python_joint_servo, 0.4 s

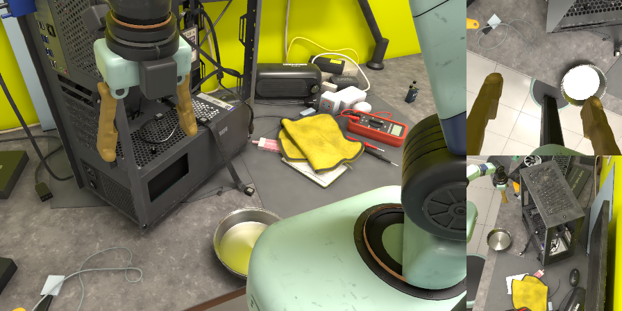R joints -45 17 93 -2 64 36, 290 219 301, 10 5 -99, 16 -99 -3, 90. Torso joints 757. Camera -61 265 564, 69 -32 -65, -39 -92 3
arm.servo_j([-0.785, 0.300, 1.620, -0.038, 1.114, 0.636])
arm.gripper.move(0.090)
torso.move(0.757)

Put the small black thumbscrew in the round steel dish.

arm.servo_j([-0.607, 0.205, 1.871, -0.018, 0.765, 0.190])
arm.gripper.move(0.040)
